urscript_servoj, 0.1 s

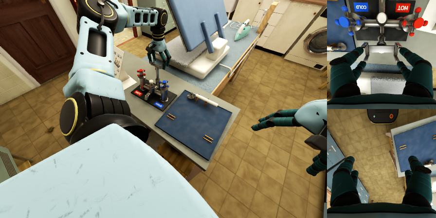R joints 108 21 -87 99 108 -96 -11, 411 -18 332, 0 0 -100, 0 100 0, 112, tips 19 -66 131, 19 66 131, -19 66 131, -19 -66 131. L joints -47 115 21 62 120 -75 -90, 455 597 204, 0 -1 -100, -32 95 -1, 76, tips 18 46 131, 19 -46 131, -19 -45 131, -19 46 131. Torso joints 761. Base. Head 54 53. Camera 97 62 633, 35 48 -81, 81 -59 0
servoj([1.8762, 0.3750, -1.5215, 1.7247, 1.8772, -1.6836, -0.1972]) # right
rq_move(0) # right
set_thumb([0.019, -0.066, 0.131]) # right
set_index([0.019, 0.066, 0.131]) # right
set_middle([-0.019, 0.066, 0.131]) # right
set_ring([-0.019, -0.066, 0.131]) # right
servoj([-0.8173, 2.0039, 0.3638, 1.0747, 2.0873, -1.3021, -1.5661]) # left
rq_move(81) # left
set_thumb([0.018, 0.046, 0.131]) # left
set_index([0.019, -0.046, 0.131]) # left
set_middle([-0.019, -0.045, 0.131]) # left
set_ring([-0.019, 0.046, 0.131]) # left
set_torso([0.761])
set_base([0.000, 0.000, 0.0000])
set_head([0.9419, 0.9331])

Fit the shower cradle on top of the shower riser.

servoj([-0.7809, 2.0046, 0.3607, 1.0791, 2.0768, -1.3330, -1.5601]) # left
rq_move(82) # left
set_middle([-0.019, -0.046, 0.131]) # left
set_base([0.000, 0.000, 0.0003])
